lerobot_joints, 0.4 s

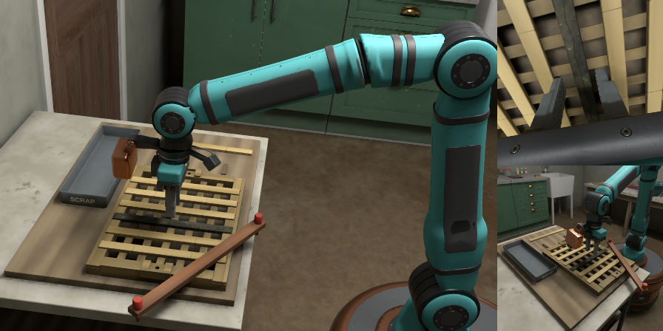R joints 0 6 105 0 68 5, 700 0 842, 0 0 -100, 8 100 0, 36. Camera 585 1082 1621, -3 -85 -52, -100 -1 8
{"j1.pos": 0.0, "j2.pos": 6.2, "j3.pos": 105.3, "j4.pos": 0.1, "j5.pos": 68.1, "j6.pos": 4.7, "grip.pos": 33}

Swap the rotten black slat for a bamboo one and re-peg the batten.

{"j1.pos": 0.0, "j2.pos": 6.9, "j3.pos": 107.2, "j4.pos": 0.1, "j5.pos": 65.5, "j6.pos": 4.6, "grip.pos": 33}
